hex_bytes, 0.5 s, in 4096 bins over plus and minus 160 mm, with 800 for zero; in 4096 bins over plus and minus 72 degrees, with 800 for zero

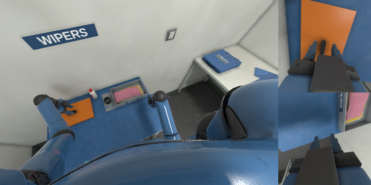R 96 741 364, -13 95 29, -38 -31 87, 40. L -548 776 317, 23 97 12, 40 2 -92, 50. Base. Head -16 58. Camera 853, 0 85 53, 100 0 0

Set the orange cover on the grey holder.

7E17A27D38008008009367097EB7D87E6819802773800800800800800
